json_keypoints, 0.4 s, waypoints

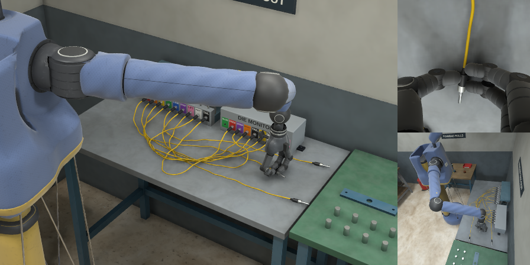R 624 -711 7, -1 1 -100, 93 -37 -1, 5, tips 0 -16 157, 15 11 159, -15 13 159. Base. Camera -1208 -1220 1414, 76 35 -55, 41 -91 0
{"arm": {"points": [625.2, -711.9, 126.8, 612.5, -706.6, 6.9, 635.9, -715.8, 6.7], "thumb": [0.0, -15.8, 157.4], "index": [15.2, 10.8, 159.3], "middle": [-15.2, 12.9, 159.1]}, "base": [0.0, 0.0, 0.000]}

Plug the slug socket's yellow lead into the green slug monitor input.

{"arm": {"points": [642.3, -681.7, 178.6, 626.0, -680.8, 59.3, 645.6, -684.9, 58.3], "thumb": [0.0, 2.2, 146.4], "index": [15.2, -4.2, 151.3], "middle": [-15.2, -3.1, 151.1]}, "base": [0.1, 0.0, 0.001]}
